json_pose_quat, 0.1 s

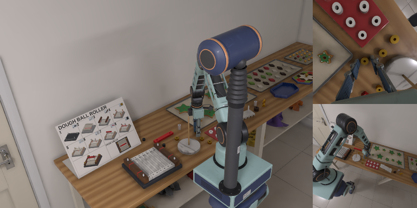R 464 -236 23, 0 -1 -100, -87 49 -1, 40. Base. Camera -659 923 1210, 68 -52 -52, -64 -77 -6
{"arm": {"position": [0.464, -0.236, 0.023], "rotation": [0.000, -0.503, 0.865, -0.004], "gripper": 0.040}, "base": [0.000, 0.000, 0.000]}

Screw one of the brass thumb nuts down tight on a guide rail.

{"arm": {"gripper": 0.013}}
